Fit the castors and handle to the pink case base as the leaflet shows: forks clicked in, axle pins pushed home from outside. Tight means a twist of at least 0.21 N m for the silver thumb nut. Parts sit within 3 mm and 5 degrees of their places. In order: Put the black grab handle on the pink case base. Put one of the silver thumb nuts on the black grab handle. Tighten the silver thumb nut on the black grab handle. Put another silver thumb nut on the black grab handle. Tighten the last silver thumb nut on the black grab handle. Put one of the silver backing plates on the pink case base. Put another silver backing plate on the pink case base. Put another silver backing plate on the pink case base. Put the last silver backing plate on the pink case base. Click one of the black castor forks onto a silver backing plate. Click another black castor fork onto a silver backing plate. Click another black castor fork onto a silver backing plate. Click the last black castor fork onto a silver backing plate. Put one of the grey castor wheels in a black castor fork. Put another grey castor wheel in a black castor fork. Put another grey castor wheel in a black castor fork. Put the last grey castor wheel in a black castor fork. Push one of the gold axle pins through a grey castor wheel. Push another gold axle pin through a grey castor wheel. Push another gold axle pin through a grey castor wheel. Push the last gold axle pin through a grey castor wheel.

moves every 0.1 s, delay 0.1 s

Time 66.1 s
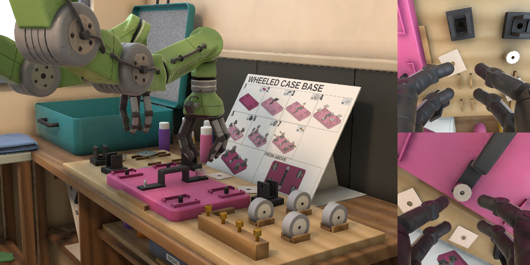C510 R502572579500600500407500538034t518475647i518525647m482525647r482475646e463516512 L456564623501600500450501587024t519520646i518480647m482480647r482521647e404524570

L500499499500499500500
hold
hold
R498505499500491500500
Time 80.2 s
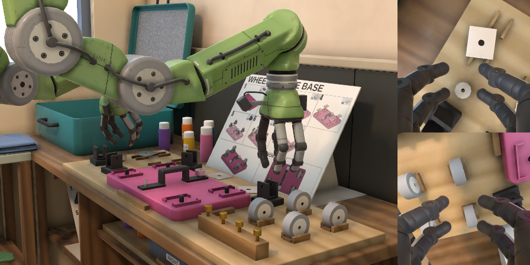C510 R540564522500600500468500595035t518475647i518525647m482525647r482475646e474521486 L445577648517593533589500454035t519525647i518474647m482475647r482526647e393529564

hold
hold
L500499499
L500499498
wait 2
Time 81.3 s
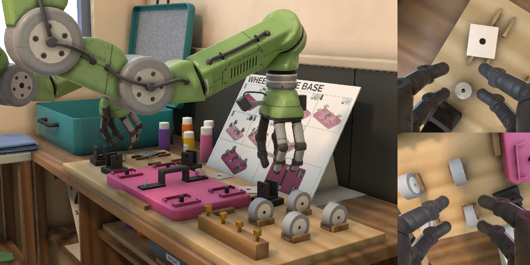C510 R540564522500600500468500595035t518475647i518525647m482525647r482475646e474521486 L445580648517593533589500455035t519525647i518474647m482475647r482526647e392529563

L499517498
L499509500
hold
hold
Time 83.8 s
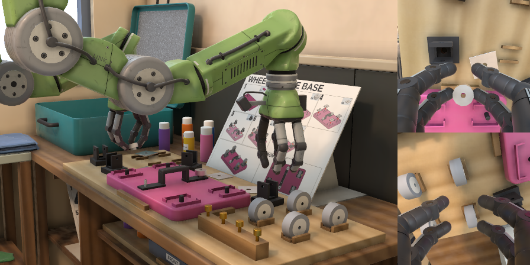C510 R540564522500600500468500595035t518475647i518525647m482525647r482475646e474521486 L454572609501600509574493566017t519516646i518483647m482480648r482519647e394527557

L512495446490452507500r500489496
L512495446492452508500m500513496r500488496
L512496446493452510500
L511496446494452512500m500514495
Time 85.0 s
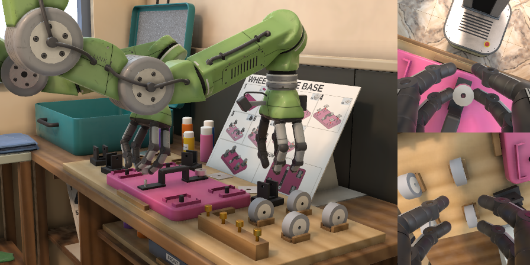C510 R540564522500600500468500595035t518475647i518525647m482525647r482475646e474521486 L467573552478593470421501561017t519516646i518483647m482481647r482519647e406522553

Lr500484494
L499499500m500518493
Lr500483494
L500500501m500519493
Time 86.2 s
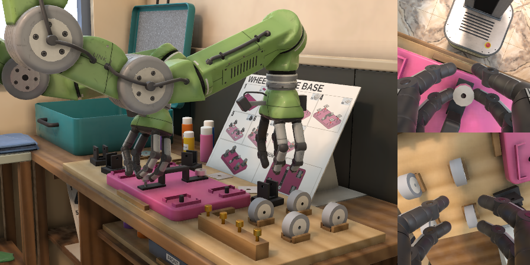C510 R540564522500600500468500595035t518475647i518525647m482525647r482475646e474520486 L468577552478593470420501560017t519516646i518483647m482481647r482519647e406523553

Lr500479492
Lm500522491
L498500500r500478492
L498502500
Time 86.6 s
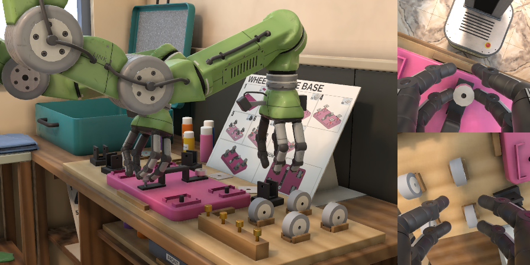C510 R540564522500600500468500595035t518475647i518525647m482525647r482475646e474520486 L468577552478593470420501560017t519516646i518483647m482482647r482519647e406523553

L499504500m500522491r500478491
L499504500m500523491r500477491
L499503500
Lm500523490
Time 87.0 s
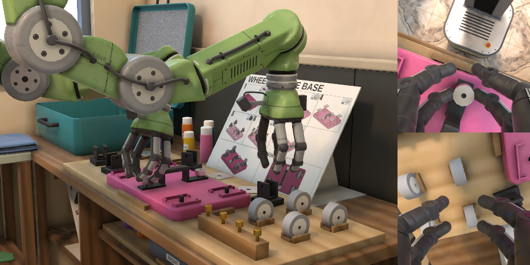C510 R540564522500600500468500595035t518475647i518525647m482525647r482475646e474520486 L467578552478593470420501560017t519516646i518483647m482482647r482519647e406524553

Lm500524490r500477490
Lr500476490
hold
Lt500504500i500497500m500521490r500480490
Lt500509500i500492500m500515491r500485491
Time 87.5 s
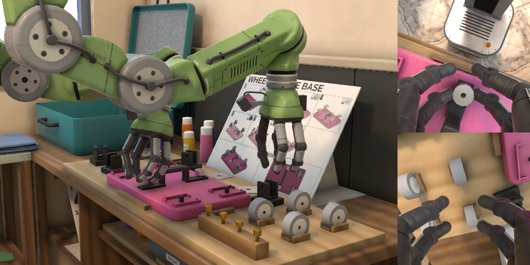C510 R540564522500600500468500595035t518475647i518525647m482525647r482475646e474520486 L467578552478593470420501560017t519516646i518483647m482482647r482518647e406525553

Lm500514491r500486492
Lm500513492r500488493
Lm500512494r500489494
Lr500490495
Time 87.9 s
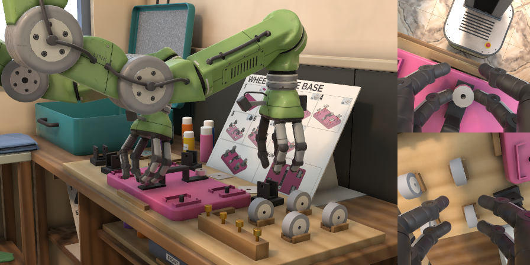C510 R540564522500600500468500595035t518475647i518525647m482525647r482475646e474520486 L467579552478593470420501560034t519525646i518476647m482481644r482519645e406525553

L500497500500499500500m500511496r500491496
L499494500501498500500m500509497r500492497
L500491501504496499500m500508498r500493498
L501491502510490496500m500507498r500494499
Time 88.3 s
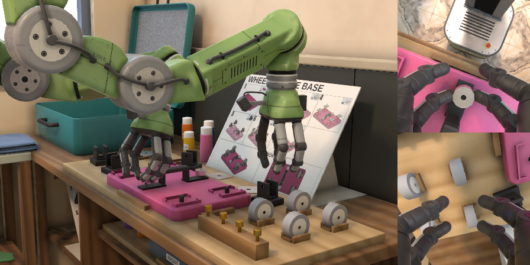C510 R540564522500600500468500595035t518475647i518525647m482525647r482475646e474520486 L468577552478593470419500559034t519525646i518475647m482481644r482519644e406524553

L501493503516483494500m500506498r500495499
L501496503519477492500m500505499r500495500
L502498504519476491500m500504500r500496500
L501500503515481492500m500503500r500497500
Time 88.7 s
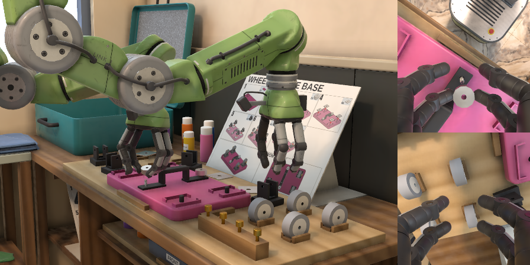C510 R540564522500600500468500595035t518475647i518525647m482525647r482475646e474520486 L469575553490598485408497540034t519525646i518475647m482481644r482520645e400528551

L501500502509488494500m500502500r500498500
L500499501504494497500m500501500r500499500
Lm500500501
Lm500499500r500501500
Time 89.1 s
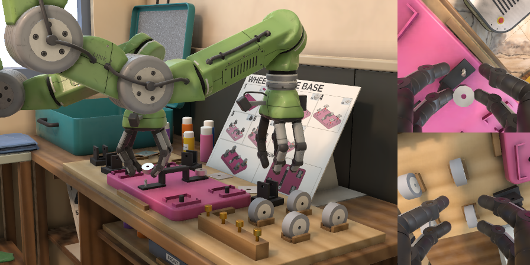C510 R540564522500600500468500595035t518475647i518525647m482525647r482475646e474520486 L470575555500600500402500520034t519525646i518475647m482480646r482521646e395532549

Lm500499500
Lm500498500r500502500
Lm500497500r500503500
L499500500m500497501r500503501
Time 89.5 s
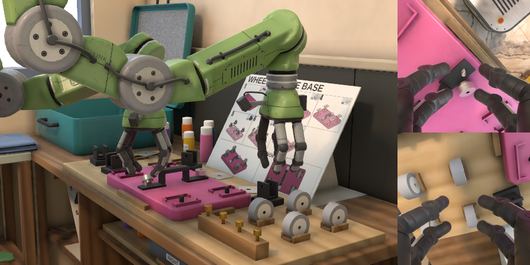C510 R540564522500600500468500595035t518475647i518525647m482525647r482475646e474520486 L470575555500600500402500520034t519525646i518475647m482478646r482522646e395532549

L499501500
hold
Lm500497501
L499500500
Li500501500m500499501r500499500
L499500500500492500500t500494500i500506500m500505500r500493500
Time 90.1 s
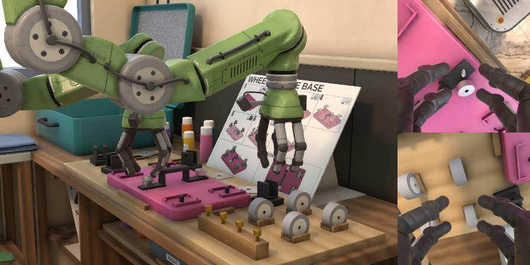C510 R540564522500600500468500595035t518475647i518525647m482525647r482475646e474520486 L470575555500600500402500521034t519525646i518475647m482477646r482525647e395532549

L499500500500479500500t500489500i500512500m500510500r500488500
L499500500500464500500t500489500m500505500r500494500
L499499500501453500500t500495500i500505500m500505500r500494500
L499499500500455500500t500497499i500505498m500506498r500493498
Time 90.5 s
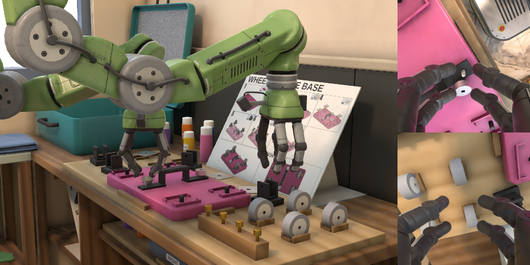C510 R540564522500600500468500595035t518475647i518525647m482525647r482475646e474520486 L470576555500600500400500493015t519516646i518484647m482484647r482516647e395534549

L499499500500465500500t500491496i500515494m500517494r500483493
L499503500500479500500t500498500i500504499m500503499r500496499
L499508499500491500500t500494498i500509497m500507497r500492497
L499509499t500504502i500493503m500494503r500507503
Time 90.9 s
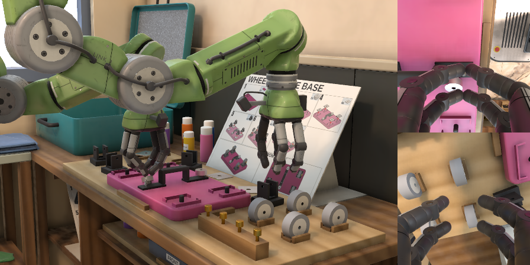C510 R540564522500600500468500595035t518475647i518525647m482525647r482475646e474520486 L470576555500600500416500445000t519509644i518494644m482493644r482506644e396536549

hold
L499501500
Lm500494503
Lm500493502r500501500
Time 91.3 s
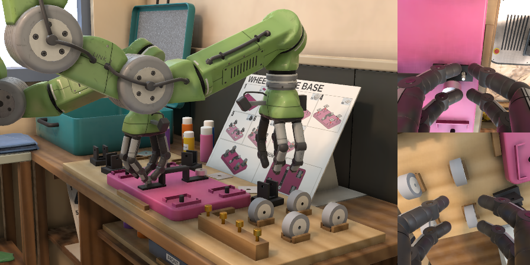C510 R540564522500600500468500595035t518475647i518525647m482525647r482475646e474520486 L470578555500600500418500443007t519512646i518489646m482492645r482512646e396537549

Lt500497500i500503500m500498502r500497500
Lt500496500i500504500m500501502r500495500
Lt500496500i500505500r500495500
Lt500496500i500505500m500501502r500495500
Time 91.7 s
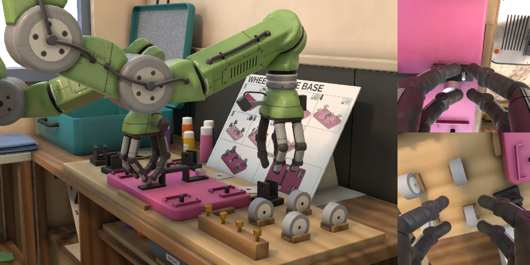C510 R540564522500600500468500595035t518475647i518525647m482525647r482475646e474520486 L470578555500600500418500443005t519510646i518490646m482493645r482511647e396537549

Lt500496500i500505500m500501501r500495500
Lt500499500i500501500m500499501r500497499
L498501500500506500500t500491495i500514493m500512494r500484492
L499501501500526500500t500488494i500518491m500515493r500481490
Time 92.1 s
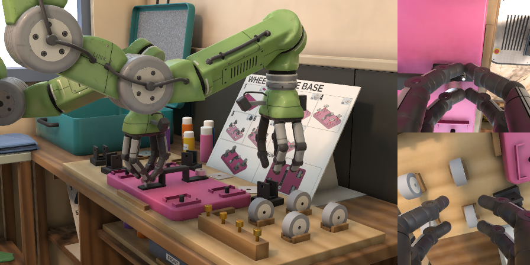C510 R540564522500600500468500595035t518475647i518525647m482525647r482475646e474520486 L470578555500600500418500443000t519507647i518493647m482496646r482509648e396537549

L499501501500547500500t500487494i500520490m500518491r500478489
L499499500500558500500t500495498i500509496m500508497r500489495
L499499499500561500500t500499499i500503498m500502499r500495498
L499499499500561500500
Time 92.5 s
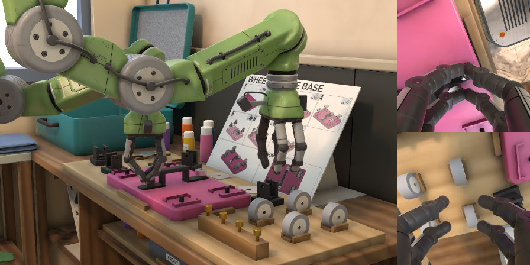C510 R540564522500600500468500595035t518475647i518525647m482525647r482475646e474520486 L470578555500600500400500495000t519506646i518495646m482496646r482507647e395535549

L499500500500560500500
L499500500500560500500r500495498
Re501501500 L499500500500560500500e498489500
L499499500500560500500m500503499
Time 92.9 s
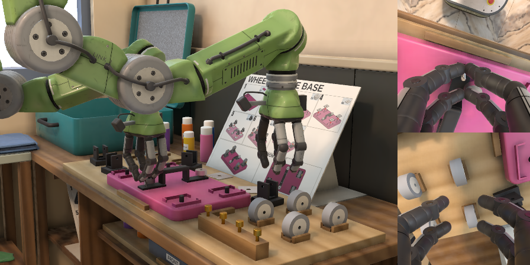C510 R540564522500600500468500595035t518475647i518525647m482525647r482475646e474520486 L470578555500600500424500565000t519507646i518494646m482495646r482507647e395533549

L499499500500560500500
L499500500500560500500
L499499500500560500500m500503498r500496497
L499499500500560500500
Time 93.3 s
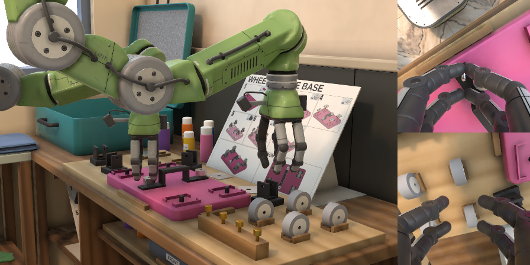C510 R540564522500600500468500595035t518475647i518525647m482525647r482475646e474521486 L470578555500600500511500599000t519507646i518494646m482494646r482507647e394529549

L499500500500560500500i500503499
L499500500500560500500t500498499m500503499r500496498
L499500500500560500500
L499499500500560500500
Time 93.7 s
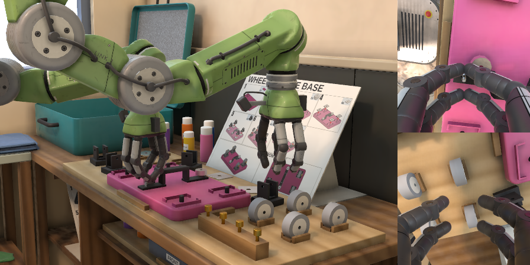C510 R540564522500600500468500595035t518475647i518525647m482525647r482475646e474521486 L470579555500600500576500565000t519507646i518494646m482495645r482507646e393526549

L499499500500560500500
L499499500500559499500
L499500499500559500500
L499500500500560500500
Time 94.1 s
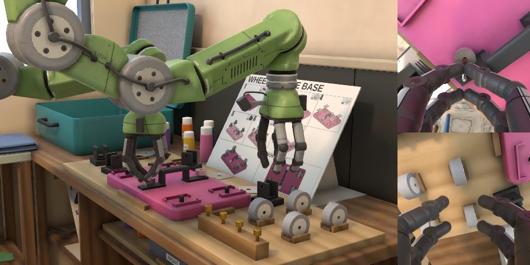C510 R540564522500600500468500595035t518475647i518525647m482525647r482475646e474521486 L470578555500600500599500485000t519507646i518494646m482494646r482507646e393523549

L499500500500560500500
L499499500499560500500
L499499500500560500500
L499499500500560500500
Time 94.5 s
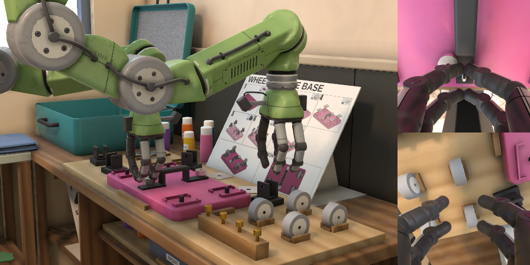C510 R540564522500600500468500595035t518475647i518525647m482525647r482475646e474521486 L470579555500600500544500410000t519507646i518494646m482494646r482507646e393520549

L499500499500555500500
L499500500500534500500
L499500500
hold
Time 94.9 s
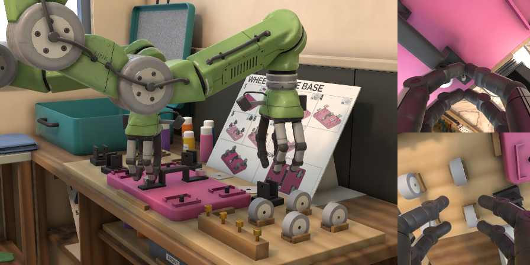C510 R540564522500600500468500595035t518475647i518525647m482525647r482475646e474521486 L470579555500600500474500403000t519507646i518494646m482494646r482507646e393517549

L499499500500500500500
hold
hold
L499496500
L499493500500496500500t500500499i500500499m500499499r500499499
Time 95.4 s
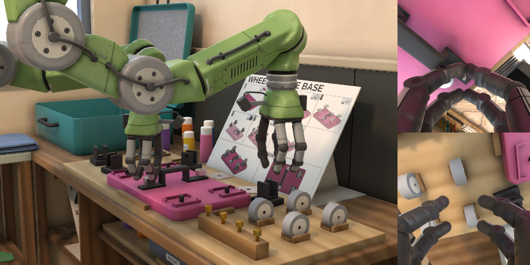C510 R540564522500600500468500595035t518475647i518525647m482525647r482475646e474521486 L470578555500600500473500404000t519507646i518494646m482494646r482507646e393517549

L499494500500476500500t500505500i500495500m500494500r500505500
L499497500500454500500t500507501i500492501m500491501r500508501
L499499499500443499500r500507501
L499500499500440499500m500496501r500504501
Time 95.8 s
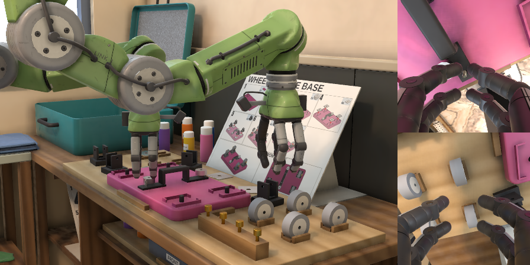C510 R540564522500600500468500595035t518475647i518525647m482525647r482475646e474521486 L470576555500600500516500401008t519513646i518489646m482488646r482512646e393518549

L499500500500440500500r500501500
L500499500500440500500t500499500
L499499500500440500500t500499500r500499500
L499500500500440500500m500501500
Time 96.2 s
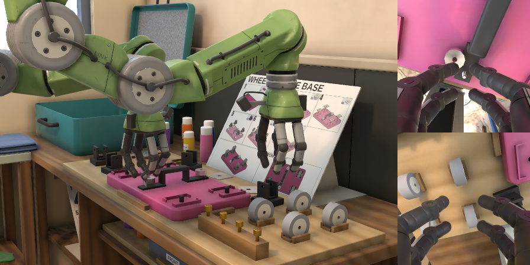C510 R540564522500600500468500595035t518475647i518525647m482525647r482475646e474521486 L470577555500600500585500447012t519514647i518486647m482486646r482514646e393521549

L499500500500440500500i500501500
L499500500500440500500r500499500
L499500499500440500500m500501500
Re501501500 L499499500500440500500e502504500
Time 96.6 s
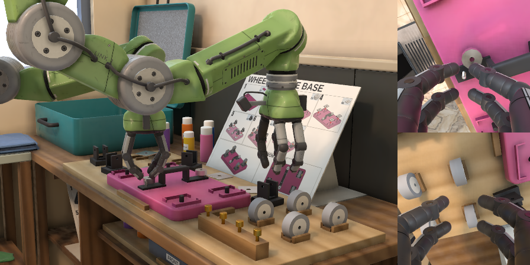C510 R540564522500600500468500595035t518475647i518525647m482525647r482475646e474521486 L470577555500600500595500530011t519513647i518487647m482486646r482513647e393525549

L499499500500440500500
L499500500500440500500
L499500499500440500500
L499500499500440500500
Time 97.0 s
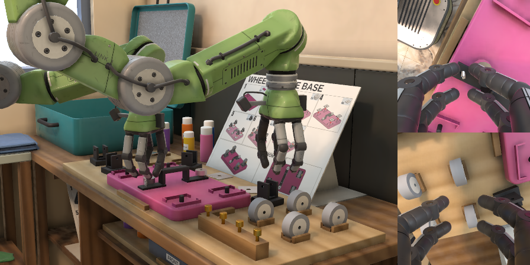C510 R540564522500600500468500595035t518475647i518525647m482525647r482475646e474521486 L470577555500600500540500592010t519513647i518487647m482487646r482513647e394528549

L499499500500440500500
L499499500500441500500
L499500500500440500500
L499500500500440500500
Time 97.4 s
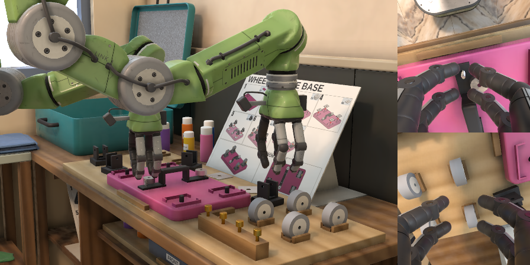C510 R540564522500600500468500595035t518475647i518525647m482525647r482475646e474521486 L470577555500600500457500590010t519513647i518487647m482487646r482513647e394531549

L499499500500440500500
L499499500500440500500
L499499500500440500500
L499500500500440499500
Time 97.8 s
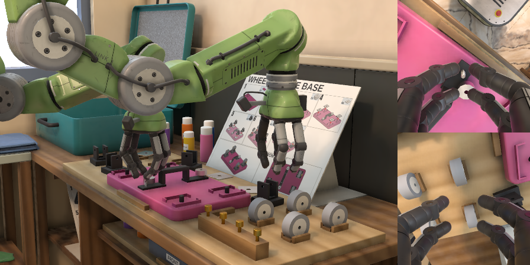C510 R540564522500600500468500595035t518475647i518525647m482525647r482475646e474521486 L470577555500600500403500526010t519513647i518487647m482487646r482513647e395534549

L499504500500440499500
L499506500500444500500
L499504500500464500500
L499502500500486500500
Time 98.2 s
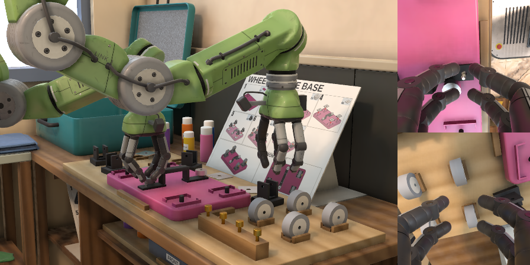C510 R540564522500600500468500595035t518475647i518525647m482525647r482475646e474521486 L470578555500600500414500448010t519513647i518487647m482487646r482513647e396538549

hold
L499499500500500500500
L499499500
Lt500497500i500503500m500502500r500497500
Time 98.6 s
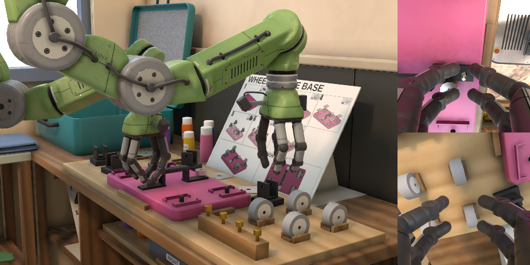C510 R540564522500600500468500595035t518475647i518525647m482525647r482475646e474521486 L470578555500600500418500443010t519513647i518487647m482487646r482513647e396538549

Lt500495500i500506500m500504500r500495500
Lt500495500m500505500r500495500
Lt500495500i500506500m500505500r500495500
Lt500495500m500505500r500495500
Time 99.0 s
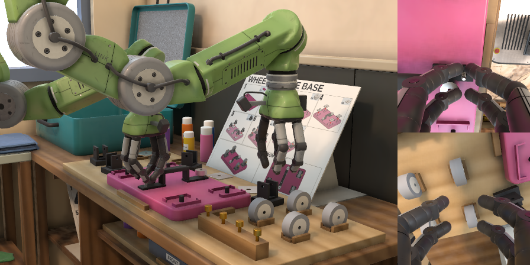C510 R540564522500600500468500595035t518475647i518525647m482525647r482475646e474521486 L470579555500600500417500444000t519508647i518492647m482491646r482509647e396538549

Lt500497499i500505498m500504499r500496499
L499500500500504500500t500486493i500521489m500519490r500481490
L499500500500524500500t500491496i500514493m500512494r500488494
L499499500500545500500t500496498i500507497m500505498r500495498
